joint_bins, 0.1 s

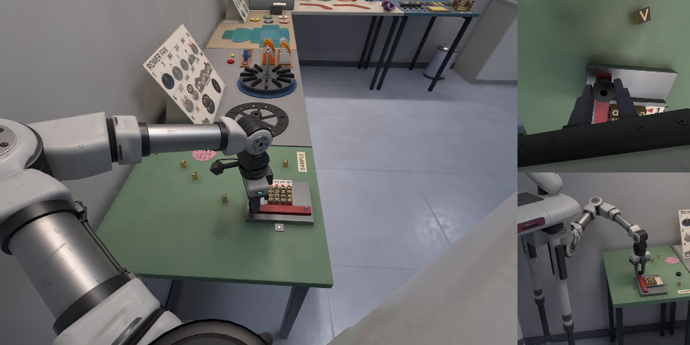R joints -26 110 99 122 76 73 -166, 579 -228 55, -1 1 -100, 96 -28 -1, 29. Torso joints 580. Base. Camera 239 -41 573, 60 -35 -72, -51 -86 0

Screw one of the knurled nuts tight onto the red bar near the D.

127 125 126 128 129 130 160 56 128 128 128 128
